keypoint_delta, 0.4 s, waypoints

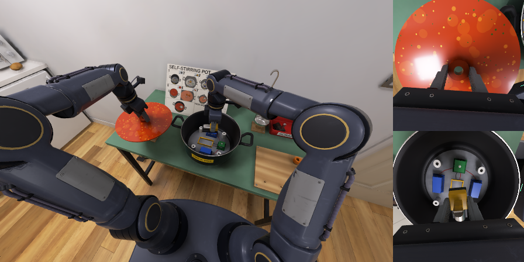R 78 459 415, 0 100 -1, -10 -1 -100, 33. L -252 434 448, 10 98 14, 84 0 -55, 43. Base. Camera 610, 0 77 64, 100 0 0

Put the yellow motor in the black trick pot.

R486585506506499489492500516 L500500500490499507510499494 B500500500
